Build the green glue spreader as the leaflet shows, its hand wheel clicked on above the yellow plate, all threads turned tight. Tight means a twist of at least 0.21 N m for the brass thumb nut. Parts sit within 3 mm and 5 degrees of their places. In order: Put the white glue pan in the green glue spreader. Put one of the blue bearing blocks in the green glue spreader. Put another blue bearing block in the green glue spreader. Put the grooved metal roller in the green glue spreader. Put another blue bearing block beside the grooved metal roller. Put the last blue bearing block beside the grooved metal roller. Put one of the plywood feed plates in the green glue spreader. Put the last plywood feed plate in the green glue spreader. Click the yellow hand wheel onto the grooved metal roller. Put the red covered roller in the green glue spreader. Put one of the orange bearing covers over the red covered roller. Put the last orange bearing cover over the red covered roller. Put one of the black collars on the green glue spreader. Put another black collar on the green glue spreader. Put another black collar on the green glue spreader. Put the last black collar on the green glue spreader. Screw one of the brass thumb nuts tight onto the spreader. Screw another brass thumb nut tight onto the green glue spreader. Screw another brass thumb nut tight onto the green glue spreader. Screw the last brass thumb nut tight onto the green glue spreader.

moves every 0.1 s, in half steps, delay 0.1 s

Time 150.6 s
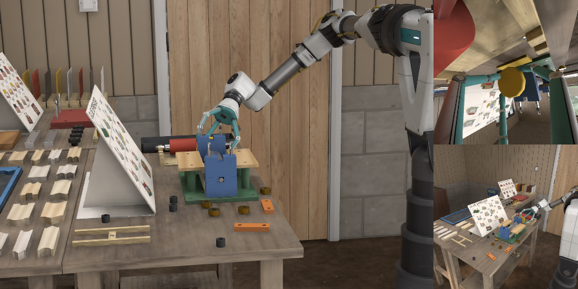C514 R494636778462552424555446436059t500479695i542515699m460513699e600551821

R504498486
R505498485
R504498483
R502496485
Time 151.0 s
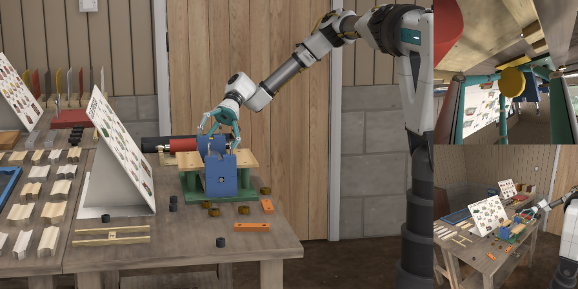C514 R494636776462552424554446436059t500479695i542515699m460513699e601551822

R502496485
R504496486
R504496486
hold
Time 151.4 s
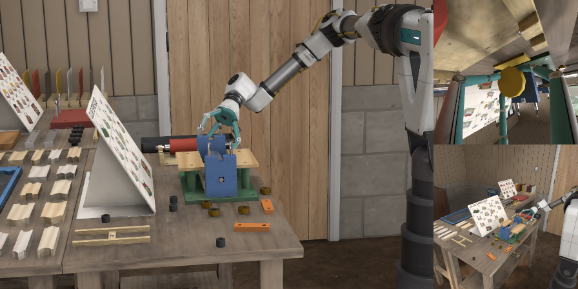C514 R494636774462552424555446436059t500479695i542514699m460513699e601551822

R503496495
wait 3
R503496497
R502496493
R504496489
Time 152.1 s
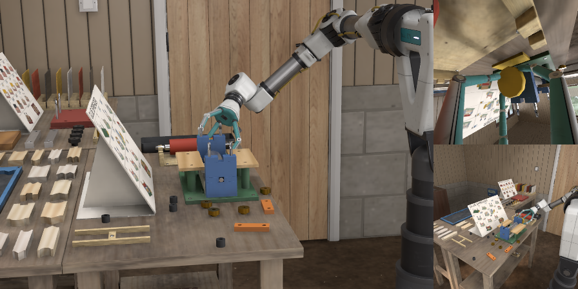C514 R495636773462552424554446436059t500479695i542514699m460513699e601551822

R504496486m525496496
R504496483
R504496483
R504496483
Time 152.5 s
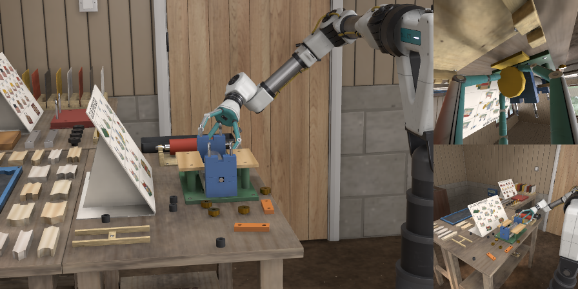C514 R495636772462553424554446436058t500479695i542513699m460512698e601551822

hold
hold
R502498487
R502498490500500500500
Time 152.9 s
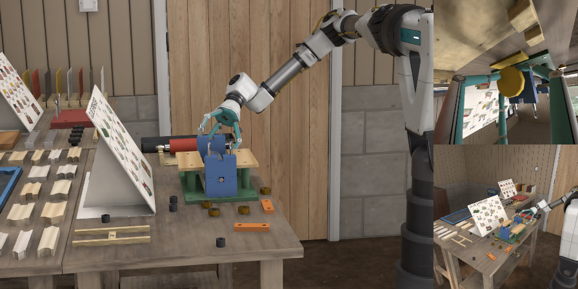C514 R495636771462553424554446435058t500479695i542512698m460510698e601550822

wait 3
R502498496
R501498504
R499498511
R499496514
R499496514
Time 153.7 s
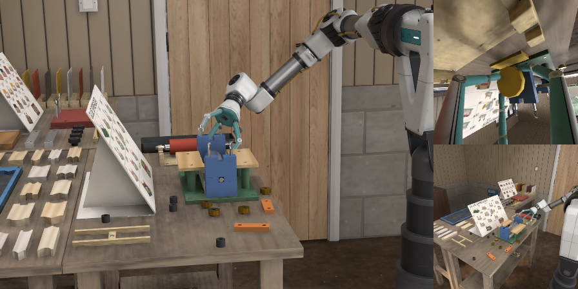C514 R495636772462552424555446436058t500479695i542513699m460512699e601551822

hold
hold
hold
R502496506
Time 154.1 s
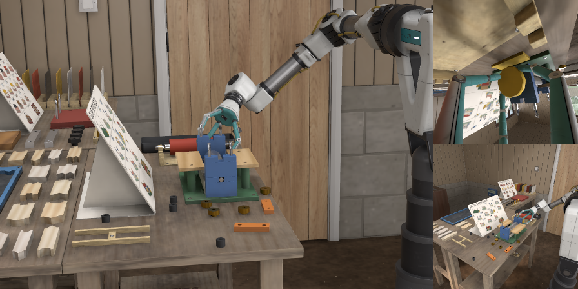C514 R494636773462553424555446436059t500479695i542514699m460513699e601551822

hold
R504496499
R503496492t500499500i475492495m523493495
Rt500492502i483496498m516497498
Rt500478504i496504500m502505500
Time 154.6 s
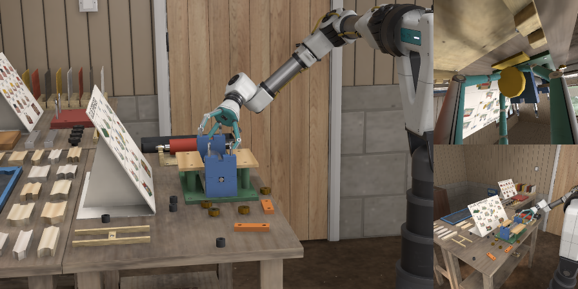C514 R495636772462553424554446435060t500477696i542513699m460512699e601551822

Rt500470504i504513501m492511501
R503496495t500476502i505514501m491512501
Rt500488500i506511500m492512500
Ri502504500m499507500
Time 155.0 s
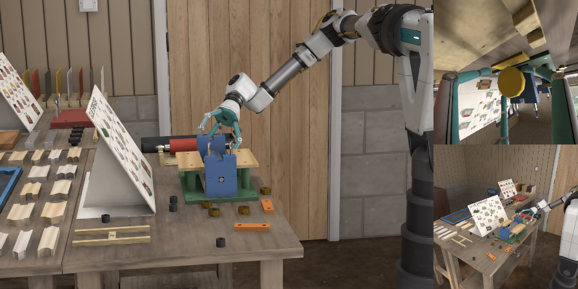C514 R495636772462552424554446436093t500447700i546526700m452523700e601551822

Ri500501500m501503500
Ri499499500m502500500
hold
hold
R511480509503502497500t500504500i496498500m504497500
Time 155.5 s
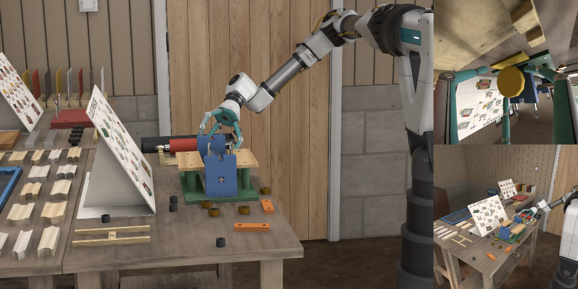C514 R495636772462552424554446436097t500445700i547527699m453528700e601551822

R519460518508502493500t500506500i493496500m507496500
R519430518520504483500t500502500i499499500m501499500
R509412513533506471500t500505500i494497500m505497500
R494420521545510463500t500499500i501501500m499501500
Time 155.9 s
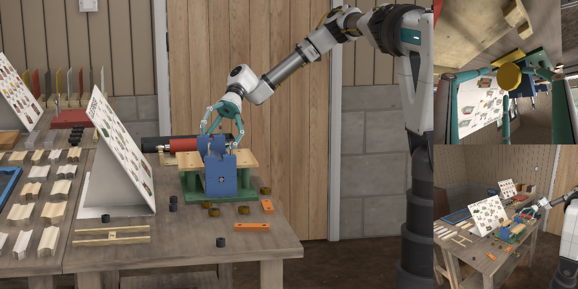C514 R497629774465561429550448431086t500450700i543525700m457525700e606547823

R480442541552514459500
R470470569556518458500t500498500
R463490586556520458500
R459502592558522460500
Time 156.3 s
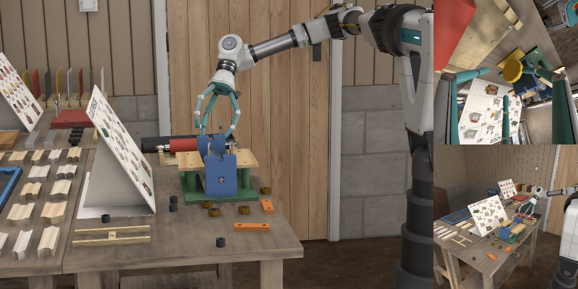C514 R494624784476584451534460415088t500450700i543525700m457525700e601547822

R459508592559522461500e398514472
R460510588558522463500e389506465
R462508584557520465500
R469504570550518472500
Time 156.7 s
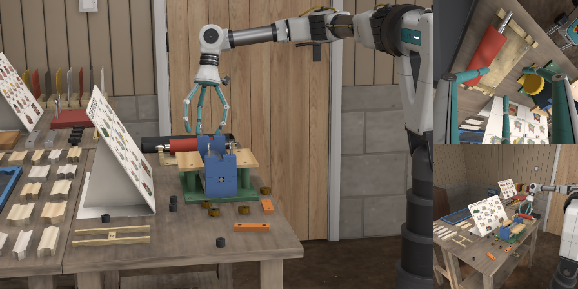C514 R488626800490597480517482403088t500450700i543525700m457525700e586549817

R477506555542514479500
R485510537528510486500
R493514522519506491500
R498512510
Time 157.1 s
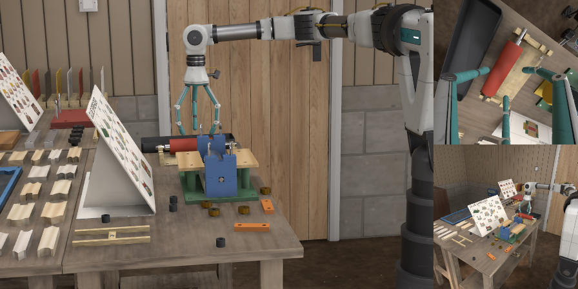C514 R486628809499600498510498401088t500450700i543525700m457525700e576548813

hold
hold
hold
hold
R502512496
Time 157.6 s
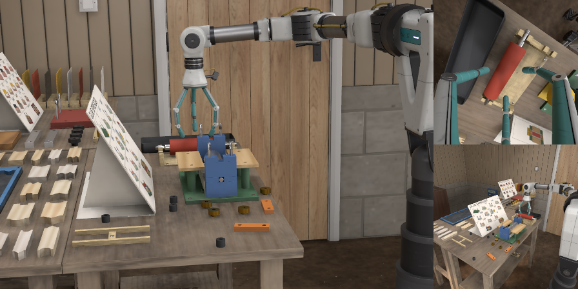C514 R485630809500600500509500400088t500450700i543525700m457525700e575549813

R502528496
R502544496
R502550496
R503548497
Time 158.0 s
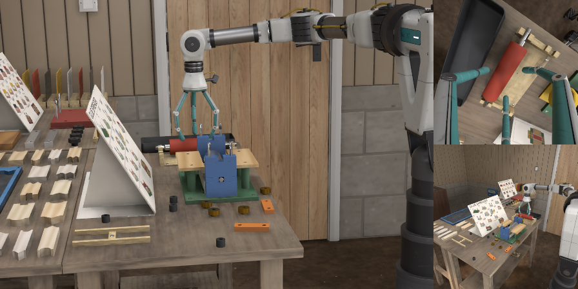C514 R485634809500600500510500400088t500450700i543525700m457525700e575550812

R503542497
R503530497
hold
hold
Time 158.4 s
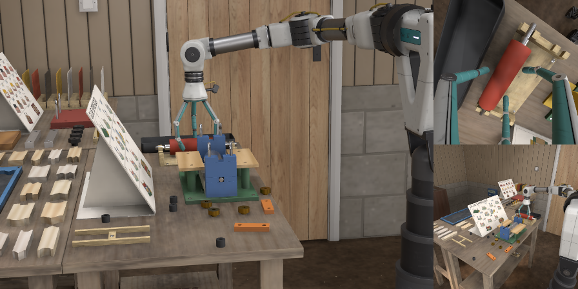C514 R485641809500600500510500400088t500450700i543525700m457525700e574552812

Rt500503500i498498500m502498500
Rt500508500i493496500m507495500
Rt500512500i490494500m510494500
Rt500512500i490494500m510494500
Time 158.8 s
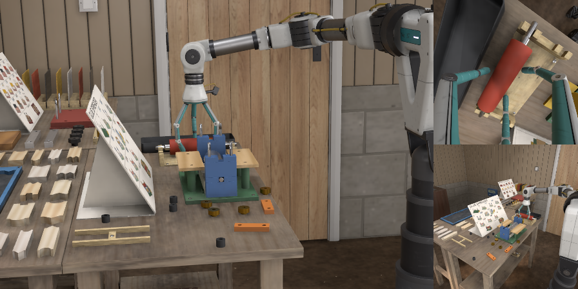C514 R485642809500600500510500400077t500455700i539523700m461522700e574552812

Rt500512500i490494500m511494500
Rt500504499i495497499m505497499
Rt500512497i486491496m514491496
Rt500521494i477485492m524485492
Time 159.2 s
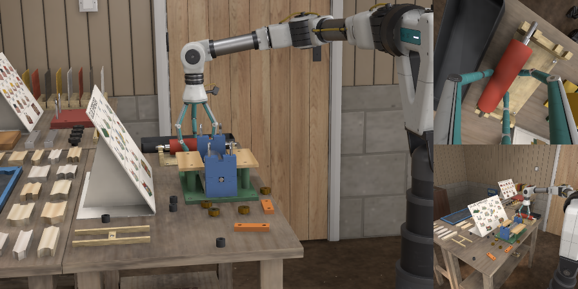C514 R485642809500600500510500400062t500461700i531519700m469520700e574552812

Rt500523494i476484492m525484492
Rt500526494i477483493m523483493
hold
hold
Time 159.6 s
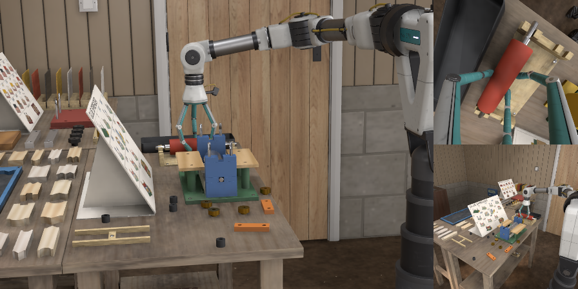C514 R485642809500600500510500400049t500462699i521518697m479518697e574552812

hold
hold
hold
R503490497
R502488496
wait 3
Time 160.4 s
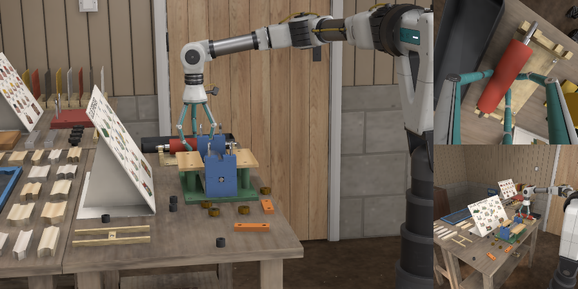C514 R485642809500600500510500400048t500462699i520518697m480519697e574552812

hold
R503468497500498500500
R505444493500496500500
R509420474500484500500
R515408447501470502500
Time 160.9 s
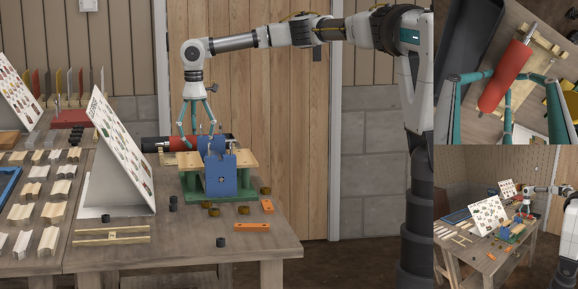C514 R485636808500600500512500401048t500462699i520518697m480518697e575551812

R519406419501458502500
R523410402501452502500
R525414395500450500500
R524418391500450500500
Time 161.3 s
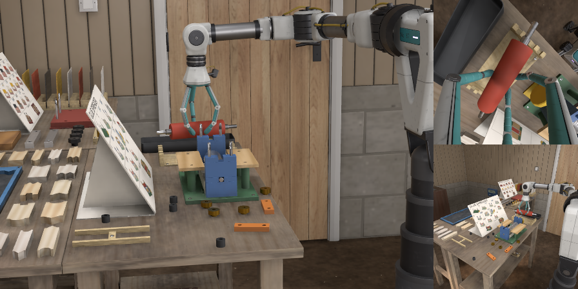C514 R488623795499600500534501406048t500462699i520518697m480518697e577548814

R525420390500448497500
R525418390502448499500e481482490
R525418390500448500500e475480487
R527418391500448500500e474480486
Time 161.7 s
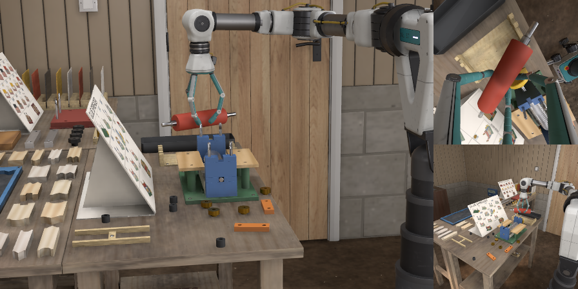C514 R491612779500600501559501419048t500462699i520518697m480518697e574545812

R528420390499450498500e469482482
R528424390500450500500e466482479
R527430388500450500500e465482478
R527438386500448500500
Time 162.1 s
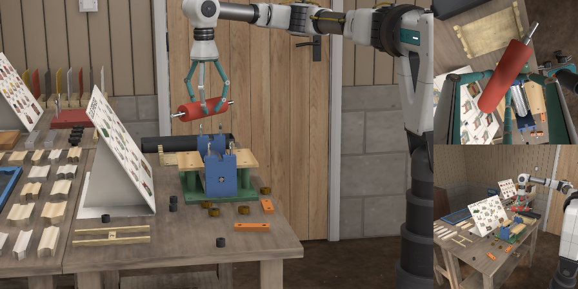C514 R495601762499600500578501438048t500462699i520518697m481518697e569542809

R529450381500448500500
R529464379500448500500
R529476376500448500500
R529490376500450500500
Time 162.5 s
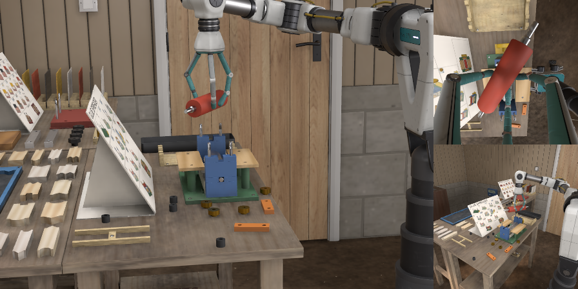C514 R499595744500600500593501462048t500462699i520518697m481518697e562540804

R527510391500450500500
R521534409500450500500
R517562440500450500500e481520485
R512582465500452500500e493528495
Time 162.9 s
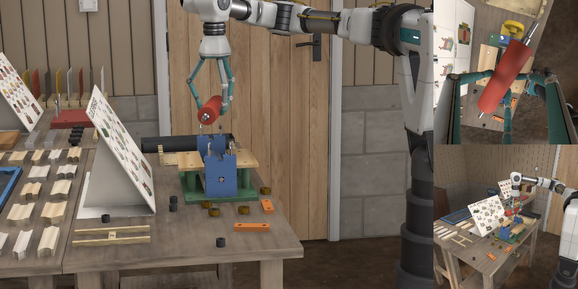C514 R502600728500600501599500488048t500462699i520518697m481518697e555542798

R507584483500460500500e501528502
R505572493500468500500e505526506
R505554496498480501500e507520505
R503536497
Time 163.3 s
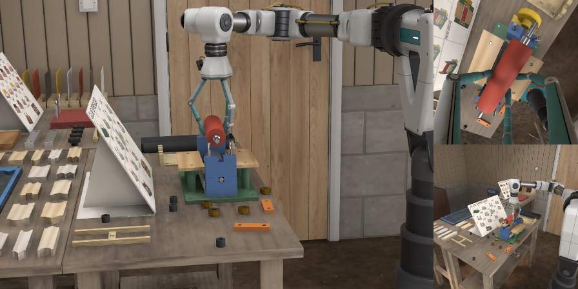C514 R502613727500600501600500508048t500462699i520518697m481518697e554546798

R504520499
hold
hold
R503494497
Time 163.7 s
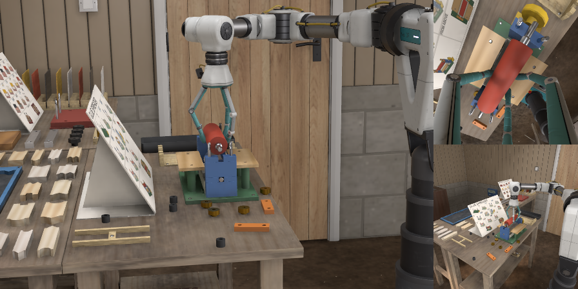C514 R503616727500600500600500510048t500462699i520518697m481518697e555547799

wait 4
R503496497
hold
hold
hold
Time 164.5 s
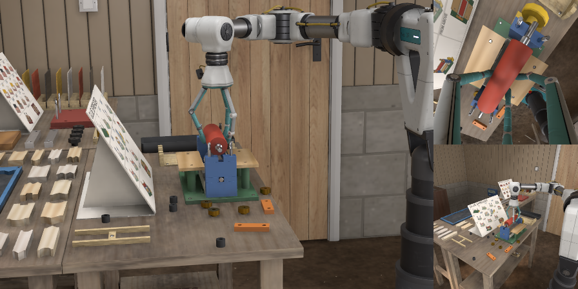C514 R503617727500600500600500509048t500462699i520518697m481518697e555547799

hold
R503494497
R504496499501498502500
R504500499
R506502498
R503506497
R503506497500500500500
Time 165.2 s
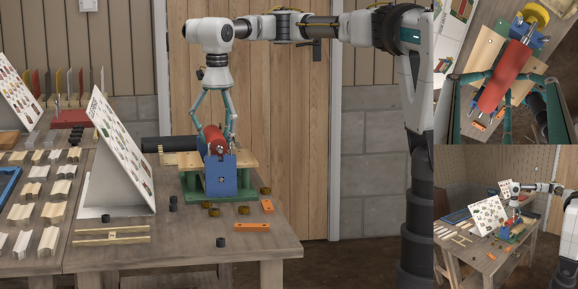C514 R503618727500600500599500510048t500462699i520518697m481518697e555547799

R503508497
R503508497
R503508497
R503508497
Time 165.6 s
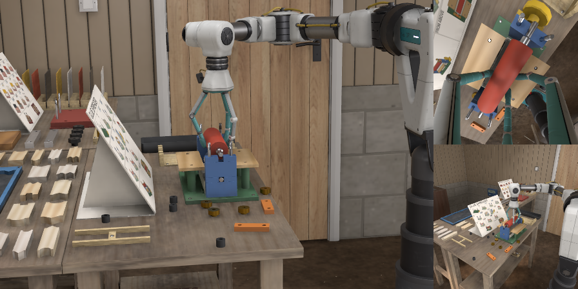C514 R503620727500600500599500510048t500462699i520518697m481518697e555548798

R503508497
R502508499
R502506499
hold
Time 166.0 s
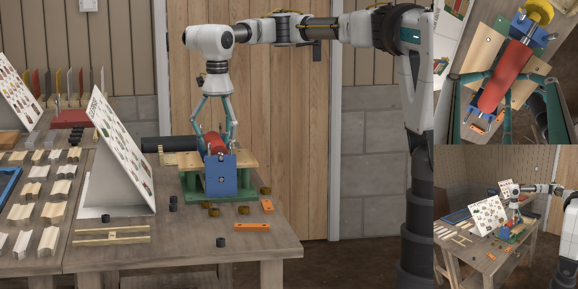C514 R503622727500600500599500510048t500462699i520518697m481518697e555549798

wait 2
R503498497t500522496i486486495m514486495
Rt500510498i499494499m500494499
Rt500495501i515503502m485503502
Rt500490501i520506502m479506502
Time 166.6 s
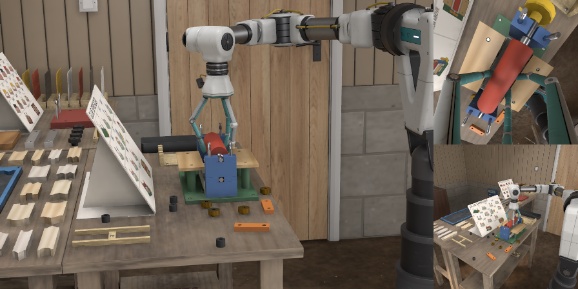C514 R503623727500600500599500510052t500461699i523519698m478520698e555549799

Rt500490501i522506502m478506502
Ri512503500m488503500
Rt500499500i503500500m497500500
Ri498499500m501499500
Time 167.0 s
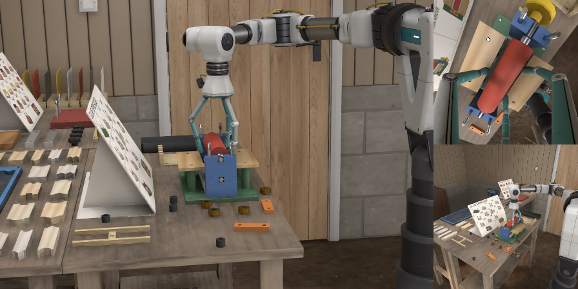C514 R503623727500600500599500510084t500452700i543524700m458524700e555549798

R503484500
R502460499
R503424497t500506500i496498500m505498500
R503390495t500511500i491495500m509495500
R519384476t500512500i489494500m511494500
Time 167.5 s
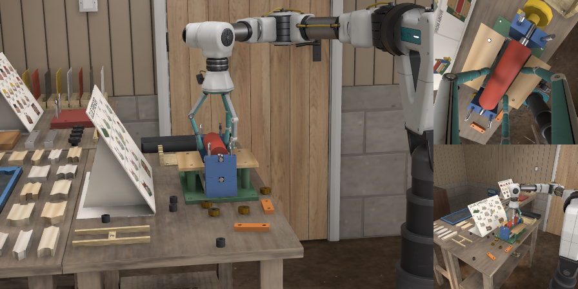C514 R503617727499600500599500510077t500456700i539523700m461523700e555547798

R539402442500502500500t500510500i489494500m510494500e476464476
R560438407t500506499i493496499m507496499e463476464
R573468383502504499500t500502500i499499500m501499500e452482452
R579494372t500505499i495497499m505497499
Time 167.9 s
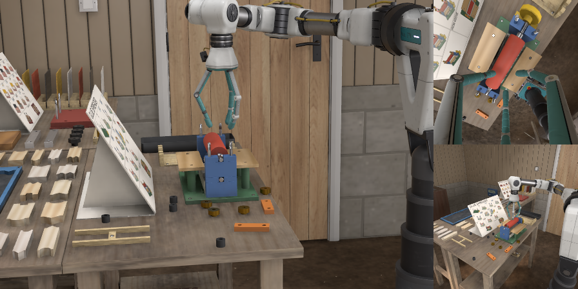C514 R508603718499600500600501509051t500468699i527516699m472516699e550542794

R580512370t500501500i500500501m501500500
R580536376499502498500
R575558383499502498500i502501500
R568582395499504498500
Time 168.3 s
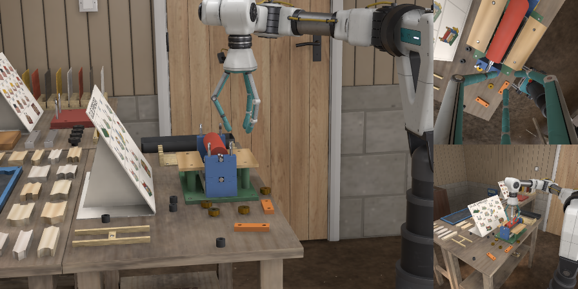C514 R520605698500600501600500508048t500469699i527515700m474516699e540543782

R560602407t500499500
R553616418e468556443
R548622428e474560443
R541616440498502501500e482558452
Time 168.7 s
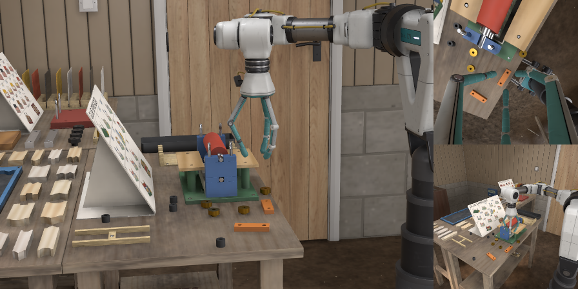C514 R529621684500600501600500506049t500469699i527516699m474516699e534551771

R530602458
R517580474
R509558489
R505536496
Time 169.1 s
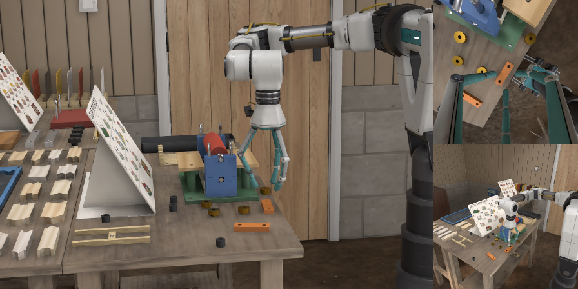C514 R533638678500600501600500506050t500469699i527516699m474516699e532558765

R503518497
hold
hold
hold
